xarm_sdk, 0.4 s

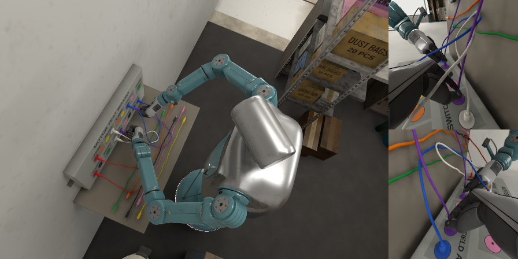R 581 -147 75, 79 0 -62, 0 100 -1, 0, tips 15 38 124, 16 56 125, 6 44 71. L 583 4 82, 79 0 -61, 0 100 0, 0, tips 15 -36 124, 16 -54 126, 7 -44 73. Base. Camera 224 421 1346, 3 -42 -91, -92 -37 14
right.set_servo_cartesian([580.5, -147.5, 75.3, -179.3, 51.8, -179.4])
right.set_gripper_position(0)
right.move_thumb(15.5, 37.9, 124.4)
right.move_index(16.2, 56.0, 125.2)
right.move_middle(6.2, 43.9, 71.5)
left.set_servo_cartesian([583.0, 4.2, 81.7, -179.6, 52.4, -179.7])
left.set_gripper_position(0)
left.move_thumb(15.4, -36.2, 124.1)
left.move_index(16.2, -54.1, 125.6)
left.move_middle(6.7, -43.5, 72.6)
base.move(0.0, 0.0, 0.0)

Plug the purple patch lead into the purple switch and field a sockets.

right.set_servo_cartesian([595.3, -150.6, 80.8, -179.3, 51.8, -179.4])
right.move_thumb(15.3, 46.8, 122.0)
right.move_index(17.4, 47.0, 123.0)
right.move_middle(6.3, 44.0, 66.6)
left.set_servo_cartesian([596.7, 7.2, 83.3, -179.5, 52.4, -179.5])
left.move_thumb(15.4, -42.6, 122.3)
left.move_index(17.4, -46.6, 123.1)
left.move_middle(6.7, -43.5, 68.6)
base.move(-0.4, 0.0, 0.0)
